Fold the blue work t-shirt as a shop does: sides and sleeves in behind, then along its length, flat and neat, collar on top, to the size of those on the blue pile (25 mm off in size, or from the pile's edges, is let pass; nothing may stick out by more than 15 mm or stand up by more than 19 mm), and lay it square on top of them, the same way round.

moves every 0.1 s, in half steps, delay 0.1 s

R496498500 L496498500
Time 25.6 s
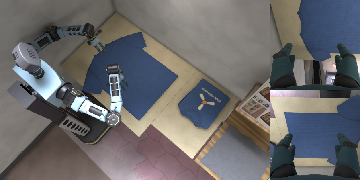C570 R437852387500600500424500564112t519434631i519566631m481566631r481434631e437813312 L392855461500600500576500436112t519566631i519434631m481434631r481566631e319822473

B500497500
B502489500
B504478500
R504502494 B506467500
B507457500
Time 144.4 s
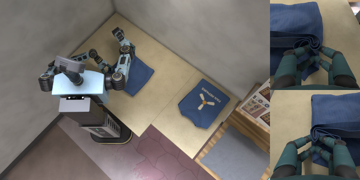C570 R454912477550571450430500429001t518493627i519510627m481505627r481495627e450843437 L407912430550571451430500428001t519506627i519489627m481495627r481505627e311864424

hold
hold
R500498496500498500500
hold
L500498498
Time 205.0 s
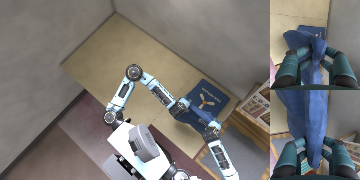C570 R590835309535585540555447564003t518489628i519508629m481508629r481491629e593803214 L550835343535585540555447564003t519511629i519492628m481492629r481509629e473775369

B543500500
B535500500
B524500500
B512500500
hold
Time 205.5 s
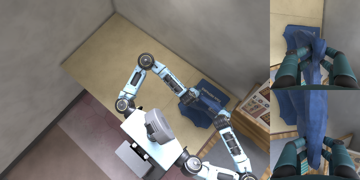C570 R603836323534585540556447564003t518489628i519508629m481508629r481491629e607803228 L563836357535585540555447564003t519511629i519492628m481491629r481509629e487775384

hold
hold
hold
hold
hold
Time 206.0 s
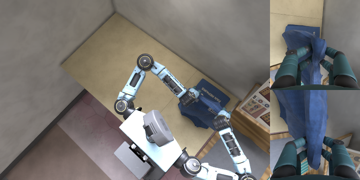C570 R603835322534585540556447564003t518489628i519508629m481508629r481491629e607803229 L563835356535585540555447564003t519511629i519492628m481492629r481509629e487775385

hold
hold
hold
hold
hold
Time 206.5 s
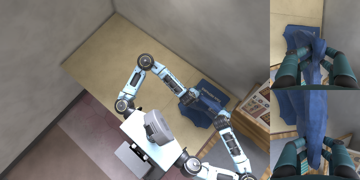C570 R603835322534585540556447564003t518489628i519508629m481508629r481491629e607803229 L563835357535585540555447564003t519511629i519492628m481492629r481509629e487775385

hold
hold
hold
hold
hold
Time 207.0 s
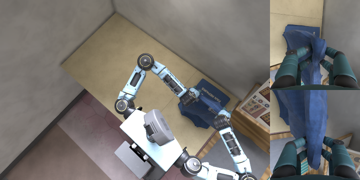C570 R603835322534585540556447564003t518489628i519508629m481508629r481491629e607803229 L563835357535585540555447564003t519511629i519492628m481492629r481509629e487775385

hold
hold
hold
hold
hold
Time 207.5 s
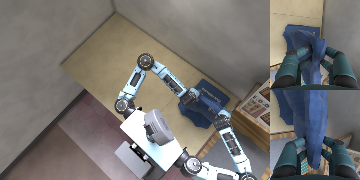C570 R603835322534585540556447564003t518489628i519508629m481508629r481491629e607803229 L563835357535585540555447564003t519511629i519492628m481492629r481509629e487775385

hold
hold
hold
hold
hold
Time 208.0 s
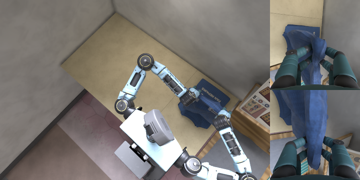C570 R603835322534585540556447564003t518489628i519508629m481508629r481491629e607803229 L563835357535585540555447564003t519511629i519492628m481492629r481509629e487775385

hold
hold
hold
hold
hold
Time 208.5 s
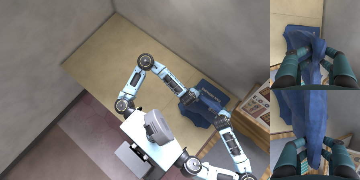C570 R603835322534585540556447564003t518489628i519508629m481508629r481491629e607803229 L563835357535585540555447564003t519511629i519492628m481492629r481509629e487775385

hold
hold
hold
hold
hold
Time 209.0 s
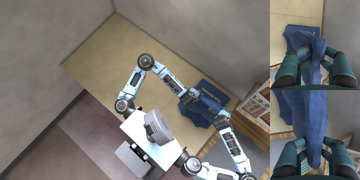C570 R603835322534585540556447564003t518489628i519508629m481508629r481491629e607803229 L563835357535585540555447564003t519511629i519492628m481492629r481509629e487775385

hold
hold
R500498506 L500498506
R504498514 L504498514
R508498524500500498500 L510498524
R512500532 L514500532
